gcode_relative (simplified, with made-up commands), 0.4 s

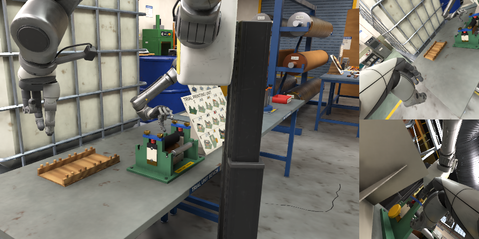R 180 -367 127, -39 79 -47, -42 30 85, 43, tips 12 10 134, 16 91 135, 7 47 80, -11 43 72. L 404 446 348, 0 0 -100, -57 82 0, 32, tips 15 -27 134, 25 -74 136, 7 -75 135, -11 -44 71. Base. Camera 110 1078 539, 1 -97 -26, -100 -1 2

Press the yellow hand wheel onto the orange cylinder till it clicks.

M2
